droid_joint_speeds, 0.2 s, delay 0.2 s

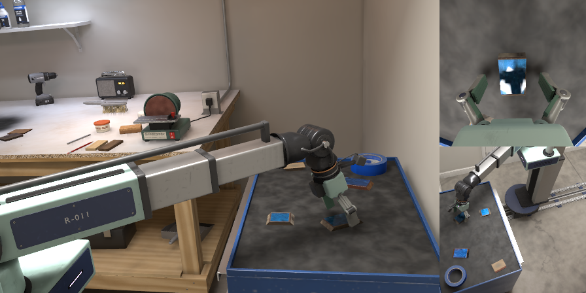R joints -37 91 130 151 -2 -73 7, 706 480 20, 28 16 -95, 51 -86 0, 96. Torso joints 692. Base. Camera 659 -605 590, -22 92 -32, 98 20 -9

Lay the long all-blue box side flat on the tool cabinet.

[0.00, 0.00, 0.000, 0.000, 0.00, 0.00, 0.00, 0.42, 0.000, 0.000, 0.000, 0.00]
